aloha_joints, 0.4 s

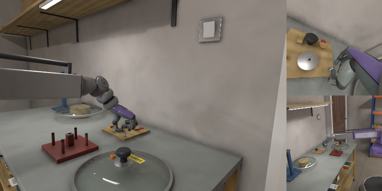R joints -16 84 210 -27 -57 50, 818 163 30, 0 0 -100, 91 -41 0, 4, tips 18 31 104, 18 65 105, 7 36 87, -9 32 78, -18 32 70. Torso joints 540. Base. Camera 404 -459 309, 62 77 -15, 78 -63 2
[-0.285, 1.471, 0.210, -0.479, -1.003, 0.872, 0.05, 0.018, 0.031, 0.104, 0.018, 0.065, 0.105, 0.007, 0.036, 0.087, -0.009, 0.032, 0.078, -0.018, 0.032, 0.070, 0.540, 0.000, 0.000, 0.000]

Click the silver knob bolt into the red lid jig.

[-0.287, 1.439, 0.213, -0.495, -0.982, 0.903, 0.05, 0.018, 0.031, 0.104, 0.018, 0.065, 0.105, 0.007, 0.036, 0.087, -0.009, 0.032, 0.078, -0.017, 0.032, 0.071, 0.540, 0.000, 0.000, 0.000]
